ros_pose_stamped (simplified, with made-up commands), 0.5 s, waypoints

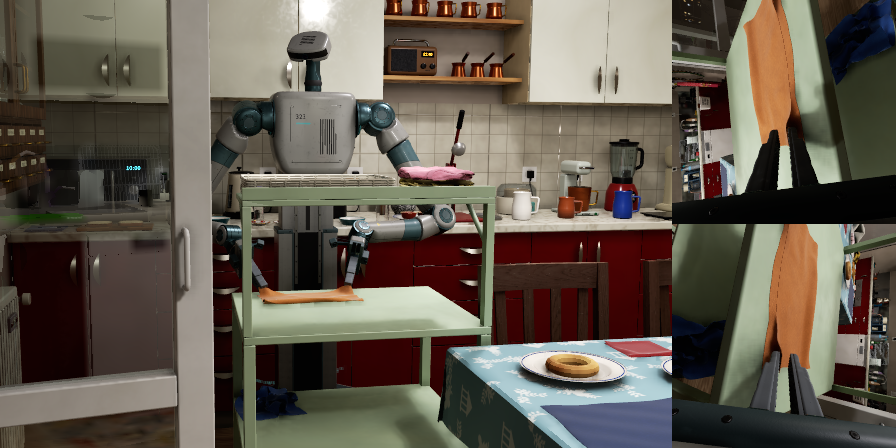R 496 -233 828, 78 34 -52, 56 0 83, 14. L 491 38 827, 78 -34 -53, -56 0 -83, 14. Base. Camera 2793 -467 1301, -97 20 -12, 20 98 1
right_pose: {position: {x: 0.4959, y: -0.2334, z: 0.8284}, orientation: {x: 0.558, y: 0.672, z: 0.436, w: 0.217}}
right_gripper: {position: 0.0138}
left_pose: {position: {x: 0.4906, y: 0.0380, z: 0.8269}, orientation: {x: -0.558, y: 0.673, z: -0.433, w: 0.220}}
left_gripper: {position: 0.0138}
base: {forward: 0.0000, left: 0.0000, turn_left: 0.000}

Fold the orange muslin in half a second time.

right_pose: {position: {x: 0.4773, y: -0.2406, z: 0.8304}, orientation: {x: 0.557, y: 0.672, z: 0.437, w: 0.218}}
left_pose: {position: {x: 0.4718, y: 0.0434, z: 0.8281}, orientation: {x: -0.559, y: 0.673, z: -0.432, w: 0.219}}
